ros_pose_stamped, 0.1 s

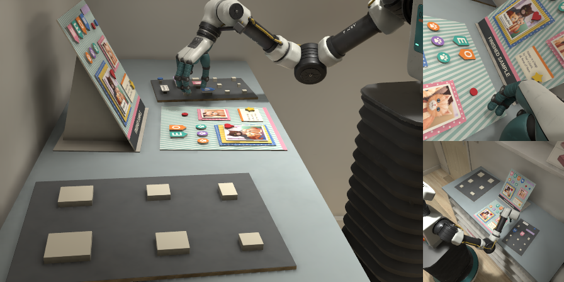R 546 -369 66, -2 -1 -100, 88 47 -3, 49, tips 15 15 124, 24 79 125, 6 79 125, -10 40 66, -22 39 59. Base. Camera 876 1026 506, -25 -89 -39, -97 25 4
pose: {position: {x: 0.5456, y: -0.3693, z: 0.0659}, orientation: {x: -0.513, y: -0.858, z: 0.011, w: 0.007}}
gripper: {position: 0.0486}
thumb: {thumb_x: 0.0152, thumb_y: 0.0151, thumb_z: 0.1243}
index: {index_x: 0.0241, index_y: 0.0787, index_z: 0.1251}
middle: {middle_x: 0.0064, middle_y: 0.0789, middle_z: 0.1251}
ring: {ring_x: -0.0099, ring_y: 0.0401, ring_z: 0.0657}
little: {little_x: -0.0216, little_y: 0.0393, little_z: 0.0594}
base: {forward: 0.0000, left: 0.0000, turn_left: 0.000}

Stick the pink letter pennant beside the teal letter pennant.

pose: {position: {x: 0.5281, y: -0.4239, z: 0.0686}, orientation: {x: -0.505, y: -0.863, z: 0.007, w: 0.006}}
gripper: {position: 0.0490}
thumb: {thumb_x: 0.0153, thumb_y: 0.0153, thumb_z: 0.1243}
index: {index_x: 0.0242, index_y: 0.0786, index_z: 0.1250}
ring: {ring_x: -0.0100, ring_y: 0.0403, ring_z: 0.0653}
little: {little_x: -0.0209, little_y: 0.0393, little_z: 0.0587}
